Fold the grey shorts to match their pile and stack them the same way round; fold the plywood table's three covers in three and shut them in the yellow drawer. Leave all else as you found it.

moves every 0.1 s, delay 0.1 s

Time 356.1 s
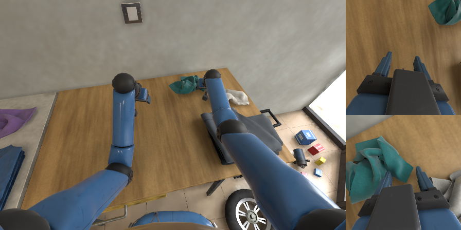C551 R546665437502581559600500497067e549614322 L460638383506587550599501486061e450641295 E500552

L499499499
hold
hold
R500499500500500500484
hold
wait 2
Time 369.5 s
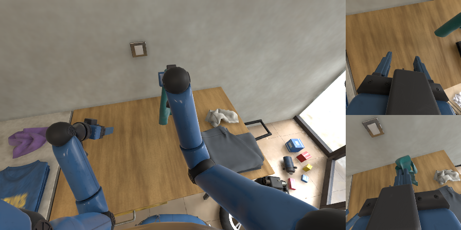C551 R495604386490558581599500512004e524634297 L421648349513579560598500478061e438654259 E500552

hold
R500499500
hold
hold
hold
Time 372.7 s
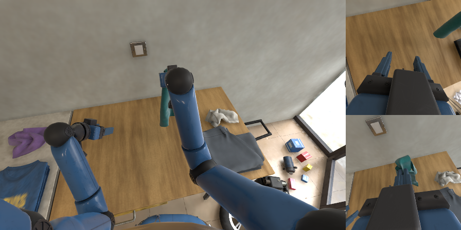C551 R495604384485557581598500519004e526635296 L422648349517578560597500474061e438654259 E500552

R499501492501489500500 L504499498503506498500
R499502492501487500500 L504499498503508498500
R499502491500485501500 L505499498503509498500
R498503490500485501500 L505498499503509497500
R498503490501484500500 L505499498503510497500
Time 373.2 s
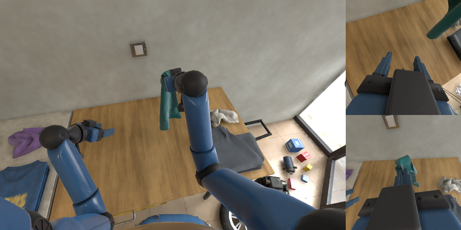C551 R494605380464556574590501544004e533639295 L424648348529573561591498459061e438654258 E500552

R499502489501483500500 L505499498504510497500
R499503488500482501500 L506498498504510497500
R498503488500482501500 L506498498504511497500
R498502489500481501500 L506498498504511497500
R498503489500481500500 L506499498504511497500
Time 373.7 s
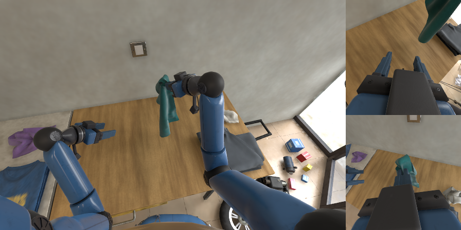C551 R493607374443555561573501568004e539640295 L427647347544567559582496443061e436654258 E500552

R498503489501482500500 L506499498504511497500
R498502488501482501500 L506499497504511497500
R498502488500482501500 L506499497504511497500
R498503489500482501500 L505499498503510497500
R499503490500483500500 L505498498503509497500
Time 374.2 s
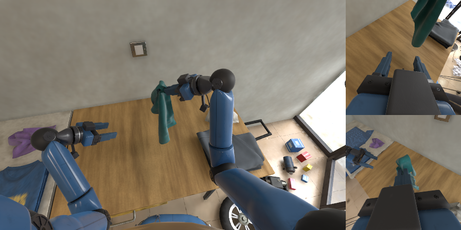C551 R492608367423554535542500591004e545639297 L431646346561559552566497425061e434653260 E500552

R499502490500484500500 L505498498503509497500
R499502490500485501500 L505499498503509498500
R498502491500487501500 L504499499503508498500
R498502492501488500500 L504499499503507498500
R499502493501489500500 L504499498503507498500
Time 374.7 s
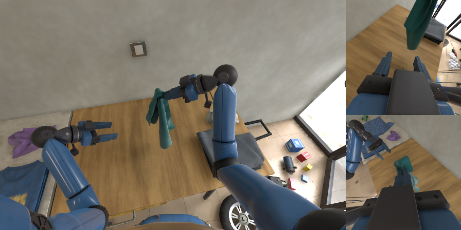C551 R491610362416553512514500599004e546637300 L433646345572553544553499415061e432653263 E500552

R500501494500491500500 L503499498502506498500
R500500496500493500500 L502499499501504499500
R499500497500495500500
L501500500501502500500
R500500499500499500500
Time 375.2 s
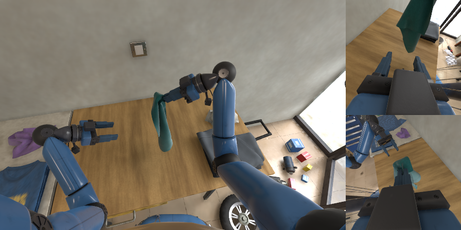C551 R491610359415553501501499600004e547635302 L435646344576551540546500411061e431652264 E500552

hold
hold
hold
hold
R500500499
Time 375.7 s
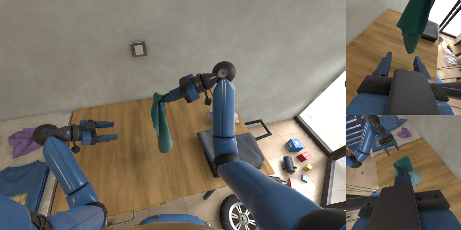C551 R491611359415553500500499600004e546635302 L435646345577550539545501411061e431652264 E500552

hold
hold
hold
hold
hold
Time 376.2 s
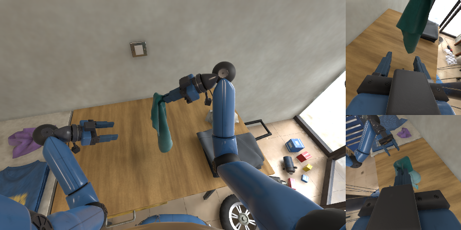C551 R491611359415553500500499600004e546635302 L435646345577550539545501411061e431652264 E500552

hold
hold
hold
hold
hold
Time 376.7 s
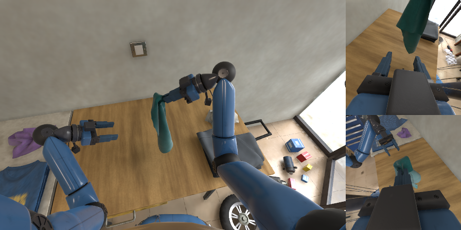C551 R491611359415553500500499600004e546635302 L435646345577550539545501411061e431652264 E500552

hold
hold
hold
hold
hold
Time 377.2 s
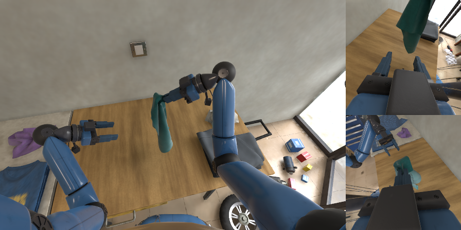C551 R491611359415553500500499600004e546635302 L435646345577550539545501411061e431652264 E500552

hold
R500499500500501500500 L501500500500499499497
R499499501500502500500 L502500500500498499494
R497500501500503500500 L503501500501497499500
R497500501500504501500 L504502501502496498495
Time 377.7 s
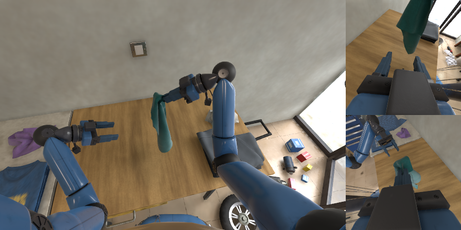C551 R490611359415553502501499600004e546636302 L435646345577550540546500411059e432653263 E500552

R496499501500506501500 L506503502503495497500
R495499502500507500500 L507503503503494497500
R494500503500508500500 L508503502504493496500
R494500503500509500500 L508503503504492496496
R493499503500510500500 L509504503504492496500
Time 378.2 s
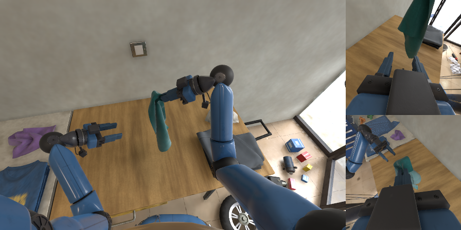C551 R488611361416553512513500599004e545638299 L439647346575543551555502417054e437654256 E500552

R493499503500510500500 L510505503505491496500
R492500503500511500500 L510505504505491495500
R492500504500511500500 L510505504505490495496
R492499504500511500500 L511505504505490495500
R493499504501511500500 L511505504505491495500
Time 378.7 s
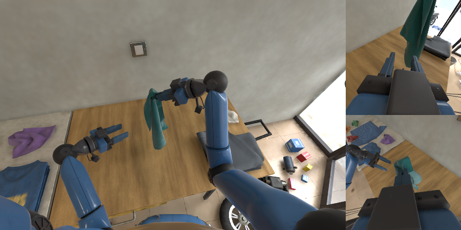C551 R484611363420553528533500594004e542640295 L444650348568532566569504428046e445655245 E500552

R493500503501511500500 L510505504505491495500
R492500503500511501500 L509505503504491495496
R493499503500510501500 L509505503504491496500
R494500503500509500500 L509504503504492496500
R494500503500508500500 L508504503504493496500
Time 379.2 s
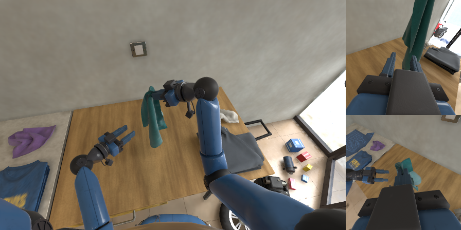C551 R480611365427552544552500586003e538642291 L450653351557520580581503441042e451654233 E500552

R494500503500508500500 L507504502503493497495
R495500502500507500500 L506503502502494497500
R497499501500505500500 L504502501502496497500
R498499501500503500500 L503501501502497498500
R499500501500502500500 L502501500
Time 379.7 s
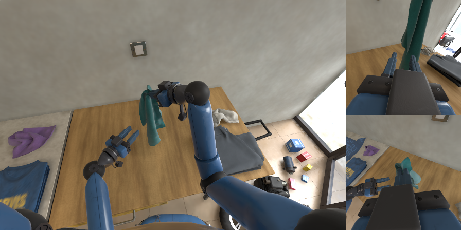C551 R477611366434553553563500578003e535642289 L453655352549512587587500451037e452653226 E500552

L501501500501499500500
hold
hold
hold
hold
